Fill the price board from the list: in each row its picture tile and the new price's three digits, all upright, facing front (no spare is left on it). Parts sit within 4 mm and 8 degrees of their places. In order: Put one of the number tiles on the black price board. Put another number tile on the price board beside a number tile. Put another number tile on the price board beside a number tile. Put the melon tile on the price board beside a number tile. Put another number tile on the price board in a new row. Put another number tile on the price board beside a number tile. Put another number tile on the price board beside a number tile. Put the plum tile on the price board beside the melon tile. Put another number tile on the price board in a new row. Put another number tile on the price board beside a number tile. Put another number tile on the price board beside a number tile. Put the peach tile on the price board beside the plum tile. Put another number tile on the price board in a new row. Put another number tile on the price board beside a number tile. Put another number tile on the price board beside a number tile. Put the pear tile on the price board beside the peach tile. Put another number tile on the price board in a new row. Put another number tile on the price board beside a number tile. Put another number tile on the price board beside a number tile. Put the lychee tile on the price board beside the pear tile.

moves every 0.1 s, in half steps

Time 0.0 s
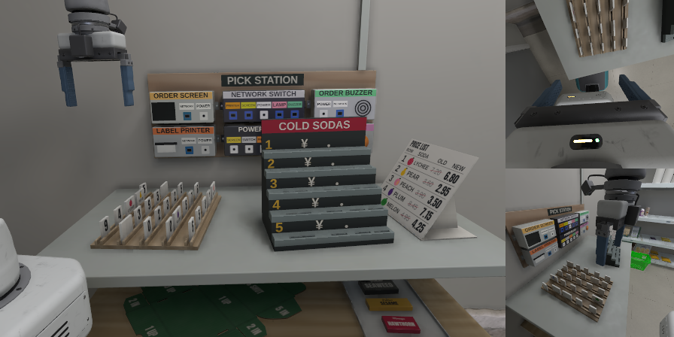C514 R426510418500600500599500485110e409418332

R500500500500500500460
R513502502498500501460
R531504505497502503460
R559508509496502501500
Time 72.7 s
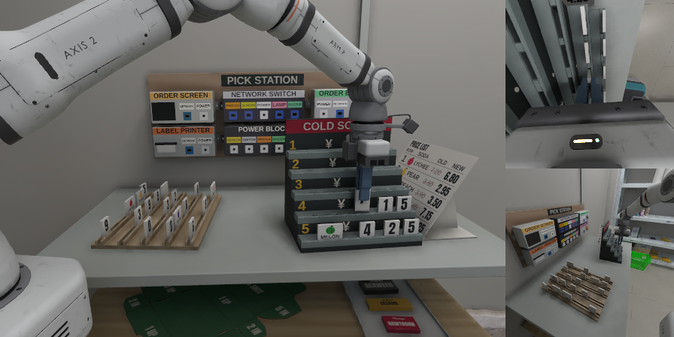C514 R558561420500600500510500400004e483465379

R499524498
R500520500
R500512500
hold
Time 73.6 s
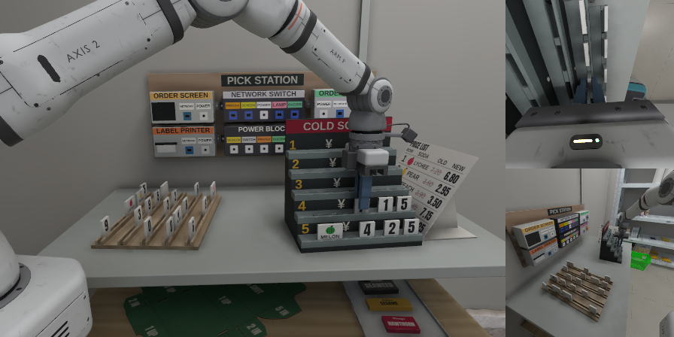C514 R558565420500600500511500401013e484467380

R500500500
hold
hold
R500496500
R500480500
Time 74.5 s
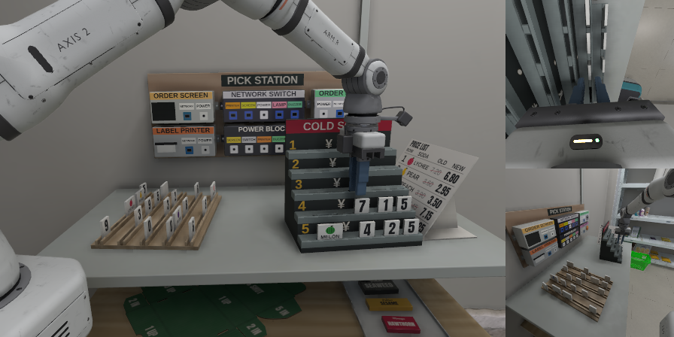C514 R553556420500600500518500402019e481461378

R411472496500466500500
R395484496500462500500
R390492496500460500500
R388498500500460500500
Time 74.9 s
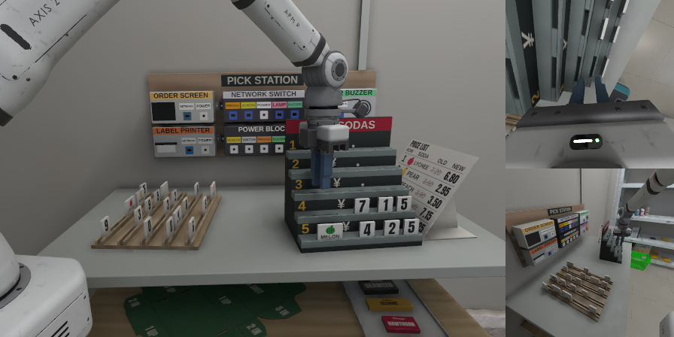C514 R532553419500600500544500410019e468446376

R387502501500460500500
R387506501498462501500
R388510503498462501500
R389512504501462502500
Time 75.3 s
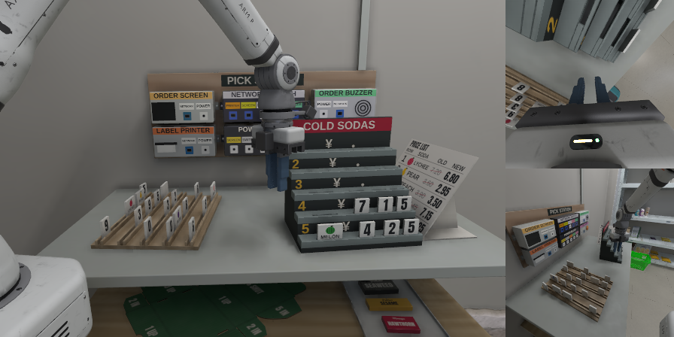C514 R509555420501600499566499425019e455437375

R389514507501460502500
R389514510500460500500
R390516514498460501500
R391520516498462501500
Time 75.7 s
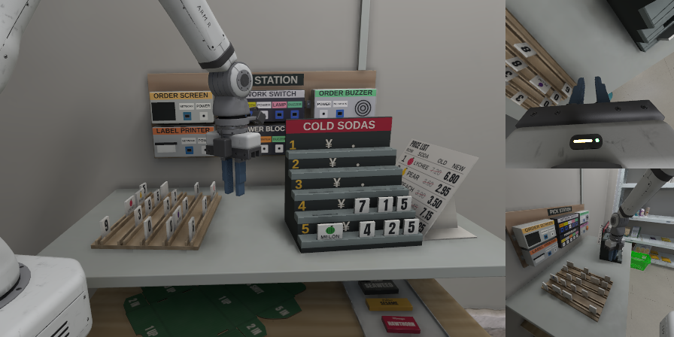C514 R487558423501600499585499447019e444432375

R392522520501462502500
R393524527501460502500
R397526532500460500500
R408528538498460501500
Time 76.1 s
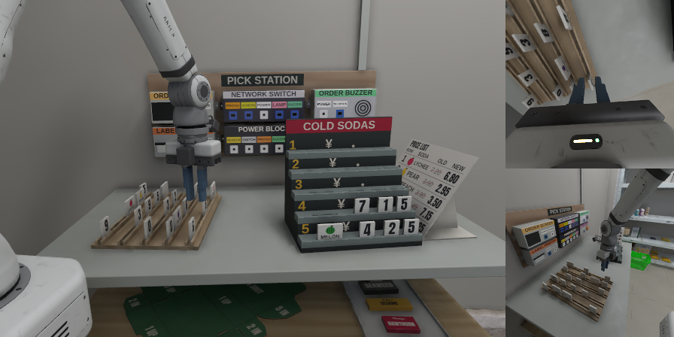C514 R466563428501600500596499472019e436431379

R421528543501462502500
R444522539501468502500
R465516530500476500500
R486508518500486500500
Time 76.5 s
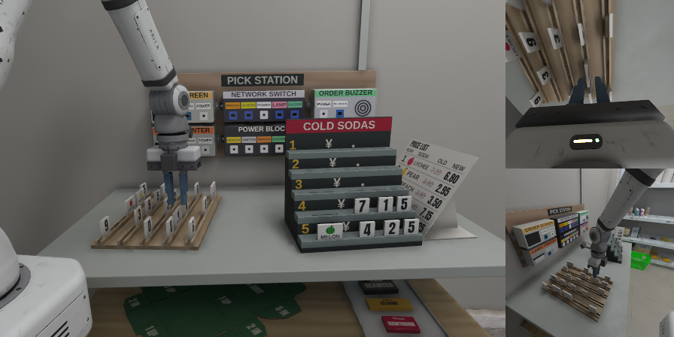C514 R455567436501600500600499493019e432433385

hold
R501498502501498502500
hold
hold
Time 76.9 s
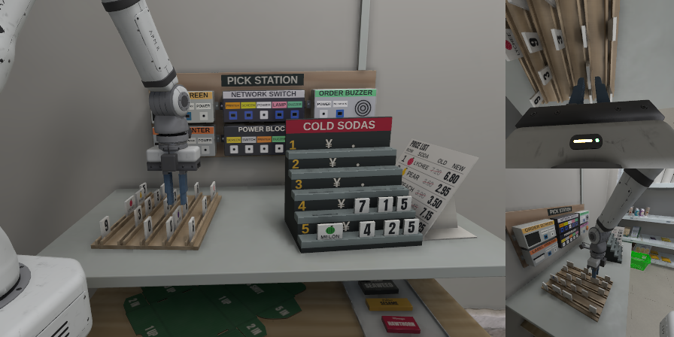C514 R455567436500600500600500494019e432433386

hold
R497518500
R496536498
R496542498
R500532500
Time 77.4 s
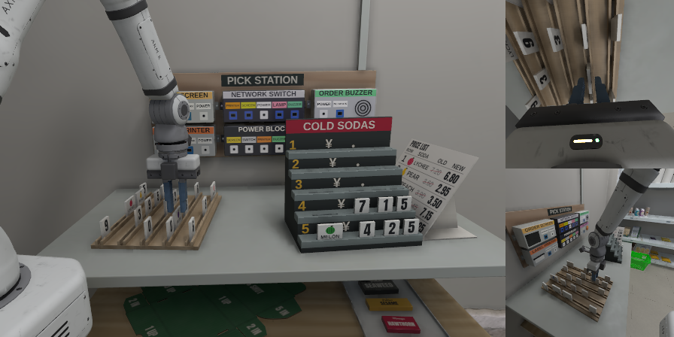C514 R455573436500600500600500494019e433436390

R500520500
R500510500
hold
hold
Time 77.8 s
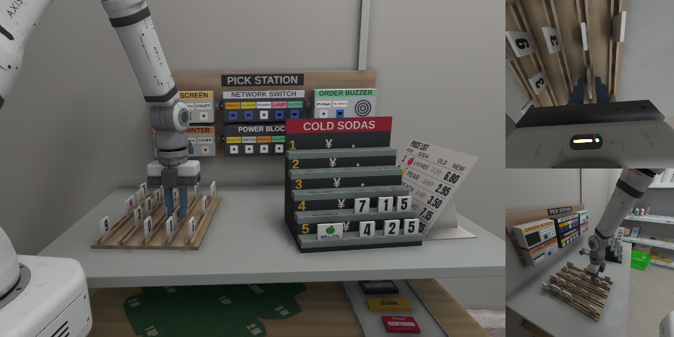C514 R455575436500600500600500494019e434438391

R500500500500500500481
hold
hold
hold
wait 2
